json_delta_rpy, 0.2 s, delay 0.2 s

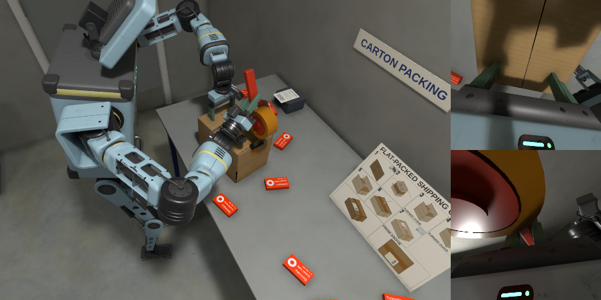R 522 -120 392, 67 61 42, -44 79 -43, 22. L 429 19 206, 0 0 -100, -86 -51 0, 95. Base. Camera 280 -916 1066, 12 64 -76, 99 -15 2

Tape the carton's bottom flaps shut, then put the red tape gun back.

{"right": {"position": {"x": -3.1, "y": 5.8, "z": -1.9}, "rotation": {"roll": -0.6, "pitch": -0.2, "yaw": -0.1}, "grip": 0.00}, "left": {"position": {"x": 0.7, "y": 0.0, "z": 7.0}, "grip": 0.87}}
